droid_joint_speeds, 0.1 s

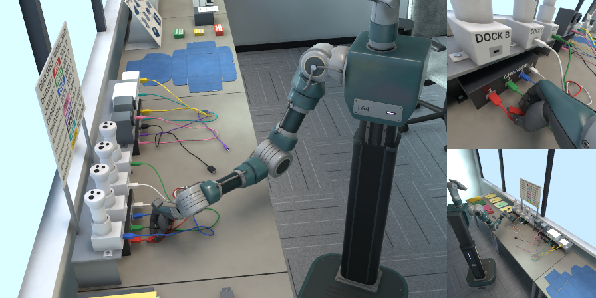R joints 12 18 21 78 -30 -82 112, 457 -550 16, 35 -26 -90, -59 -81 0, 10, tips 15 29 125, 15 64 125, 6 43 74, -10 40 66, -22 39 59. Torso joints 733. Base. Camera 1439 216 1168, -73 -38 -57, -43 90 -5

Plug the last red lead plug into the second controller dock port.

[0.00, 0.01, 0.01, -0.01, 0.00, 0.01, 0.00, 1.00, 0.000, 0.000, 0.000, 0.000, 0.000, 0.000, 0.000, 0.000, 0.000, 0.000, 0.000, 0.000, 0.000, 0.000, 0.000, 0.000, 0.000, 0.000, 0.00]
